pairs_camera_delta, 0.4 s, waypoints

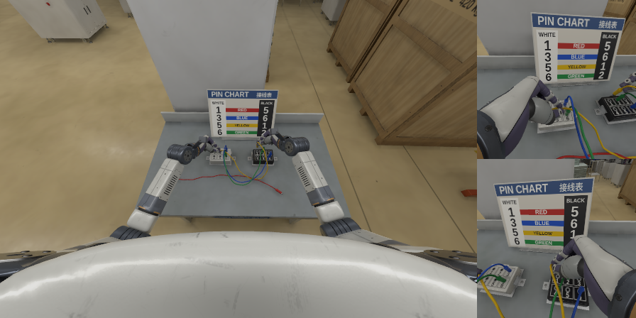R 102 -81 785, -64 31 71, 18 -83 52, 0, tips 13 40 126, 17 54 126, 6 44 68, -10 41 60, -22 40 55. L -100 -49 780, 63 32 71, 16 83 -53, 0, tips 15 -34 125, 17 -48 125, 7 -44 68, -10 -42 60, -21 -40 54. Base. Head 0 58. Camera 750, 0 -53 -85

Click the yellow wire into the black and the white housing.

R: position x=+2 y=+14 z=+22 rotation rx=+0.1 ry=-0.5 rz=+0.7 grip=+1 thumb thumb_x=+2 thumb_y=+8 thumb_z=-2 index index_x=+1 index_y=-10 index_z=-4 middle middle_x=+0 middle_y=+0 middle_z=+0 ring ring_x=+0 ring_y=+0 ring_z=+0 little little_x=+1 little_y=+0 little_z=+0 | L: position x=+0 y=+7 z=+12 rotation rx=+0.1 ry=+0.6 rz=-0.5 thumb thumb_x=+1 thumb_y=-8 thumb_z=-3 index index_x=+1 index_y=+5 index_z=-2 middle middle_x=+0 middle_y=+0 middle_z=+0 ring ring_x=+0 ring_y=+0 ring_z=+0 little little_x=+1 little_y=+0 little_z=-1 | base forward=+0 left=+0 turn_left=+0.0 | head pan=-0.1 tilt=-0.1
